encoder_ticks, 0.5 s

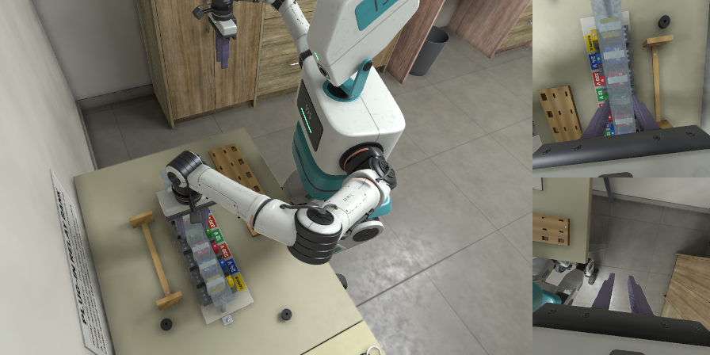R joints 150 79 -122 115 -69 110 22, 335 -390 193, 0 0 -100, 25 -97 0, 31. L joints 119 38 -117 92 -68 81 -27, 494 208 101, 0 0 -100, 96 26 0, 49. Torso joints 217. Base. Camera 478 678 952, -20 -57 -80, -97 21 10
3755,2943,655,3352,1267,3295,2297,31,3398,2475,721,3099,1276,2975,1743,49,217,0,0,2048

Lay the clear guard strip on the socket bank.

3755,2943,655,3351,1267,3296,2297,31,3393,2476,721,3101,1272,2970,1744,39,217,0,0,2048
